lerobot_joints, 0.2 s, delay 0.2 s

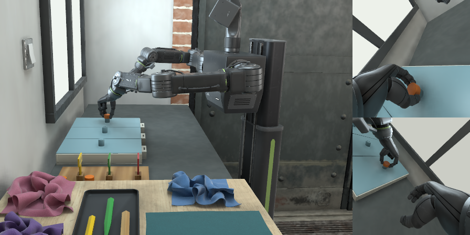R joints 91 102 -86 127 80 -59 22, 410 -399 152, 0 1 -100, 99 10 0, 39, tips 13 13 104, 20 65 105, 6 66 105, -9 34 55, -18 33 50. L joints 84 -9 -93 63 66 -51 31, 542 -223 74, 3 -1 -100, -66 75 -3, 23, tips 13 -22 104, 20 -57 105, 5 -57 105, -8 -36 47, -19 -35 43. Torso joints 644. Base. Camera 695 1467 501, -26 -93 -25, -96 26 3
{"right_j1.pos": 90.9, "right_j2.pos": 101.6, "right_j3.pos": -85.6, "right_j4.pos": 126.6, "right_j5.pos": 79.8, "right_j6.pos": -59.4, "right_j7.pos": 22.5, "right_grip.pos": 49, "right_thumb_x.pos": 12.9, "right_thumb_y.pos": 13.5, "right_thumb_z.pos": 104.4, "right_index_x.pos": 20.0, "right_index_y.pos": 65.3, "right_index_z.pos": 105.5, "right_middle_x.pos": 5.7, "right_middle_y.pos": 65.7, "right_middle_z.pos": 105.2, "right_ring_x.pos": -8.7, "right_ring_y.pos": 33.9, "right_ring_z.pos": 55.2, "right_little_x.pos": -18.2, "right_little_y.pos": 33.0, "right_little_z.pos": 49.7, "left_j1.pos": 84.4, "left_j2.pos": -9.3, "left_j3.pos": -93.1, "left_j4.pos": 63.3, "left_j5.pos": 65.9, "left_j6.pos": -51.0, "left_j7.pos": 31.4, "left_grip.pos": 28, "left_thumb_x.pos": 12.6, "left_thumb_y.pos": -21.5, "left_thumb_z.pos": 104.3, "left_index_x.pos": 19.7, "left_index_y.pos": -56.7, "left_index_z.pos": 105.5, "left_middle_x.pos": 5.5, "left_middle_y.pos": -57.4, "left_middle_z.pos": 105.3, "left_ring_x.pos": -8.3, "left_ring_y.pos": -35.7, "left_ring_z.pos": 47.4, "left_little_x.pos": -18.7, "left_little_y.pos": -34.9, "left_little_z.pos": 42.9, "t1.pos": 644.3, "forward.pos": 0.0, "left.pos": 0.0, "turn_left.pos": 0.0}

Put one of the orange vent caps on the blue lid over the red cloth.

{"right_j1.pos": 90.9, "right_j2.pos": 101.6, "right_j3.pos": -85.6, "right_j4.pos": 126.6, "right_j5.pos": 79.7, "right_j6.pos": -59.2, "right_j7.pos": 22.5, "right_grip.pos": 49, "right_thumb_x.pos": 13.0, "right_thumb_y.pos": 13.3, "right_thumb_z.pos": 104.4, "right_index_x.pos": 20.0, "right_index_y.pos": 65.3, "right_index_z.pos": 105.5, "right_middle_x.pos": 5.7, "right_middle_y.pos": 65.7, "right_middle_z.pos": 105.2, "right_ring_x.pos": -8.8, "right_ring_y.pos": 33.8, "right_ring_z.pos": 55.2, "right_little_x.pos": -18.0, "right_little_y.pos": 33.0, "right_little_z.pos": 49.4, "left_j1.pos": 83.0, "left_j2.pos": -9.4, "left_j3.pos": -92.8, "left_j4.pos": 62.8, "left_j5.pos": 64.5, "left_j6.pos": -50.7, "left_j7.pos": 31.1, "left_grip.pos": 10, "left_thumb_x.pos": 13.7, "left_thumb_y.pos": -29.3, "left_thumb_z.pos": 102.4, "left_index_x.pos": 18.7, "left_index_y.pos": -52.9, "left_index_z.pos": 104.6, "left_middle_x.pos": 5.5, "left_middle_y.pos": -53.5, "left_middle_z.pos": 103.7, "left_ring_x.pos": -8.4, "left_ring_y.pos": -35.8, "left_ring_z.pos": 47.2, "left_little_x.pos": -18.5, "left_little_y.pos": -35.0, "left_little_z.pos": 42.8, "t1.pos": 645.0, "forward.pos": 0.0, "left.pos": 0.0, "turn_left.pos": 0.0}
